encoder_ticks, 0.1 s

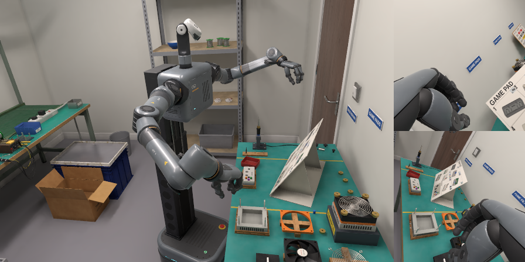R joints 49 87 -61 45 -36 92 83, 515 -526 340, -4 11 -99, 40 91 9, 22, tips 17 27 123, 25 66 125, 6 66 124, -13 40 67. L joints -18 66 37 103 -78 58 153, 498 422 427, 38 -22 -90, -86 27 -42, 13, tips 17 -32 124, 25 -62 125, 6 -62 125, -13 -40 67. Torso joints 764. Base. Camera 840 -1174 910, -49 76 -44, 86 51 -8
2607,3032,1358,2565,1633,3099,2990,22,17,27,123,25,66,125,6,66,124,-13,40,67,1847,2795,2472,3218,1160,2703,3785,13,17,-32,124,25,-62,125,6,-62,125,-13,-40,67,764,0,0,2048

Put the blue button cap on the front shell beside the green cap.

2606,3033,1358,2567,1634,3098,2990,22,17,27,123,25,67,125,6,65,124,-13,40,67,1847,2795,2473,3219,1160,2703,3786,13,17,-32,124,24,-61,124,6,-61,124,-13,-40,67,764,0,0,2125
